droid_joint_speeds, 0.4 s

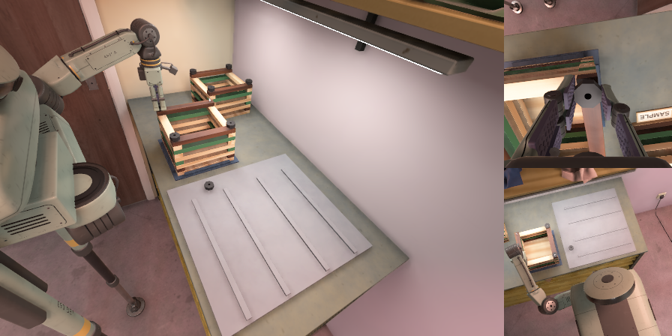R joints -106 112 72 88 -112 -108 -160, 489 427 196, 0 0 -100, 14 99 0, 32. Torso joints 618. Base. Camera 357 -448 674, 41 59 -69, 87 -49 10

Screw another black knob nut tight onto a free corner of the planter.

[0.00, -0.01, 0.01, 0.01, 0.01, 0.01, 0.00, 0.81, 0.000, 0.000, 0.000, 0.000]
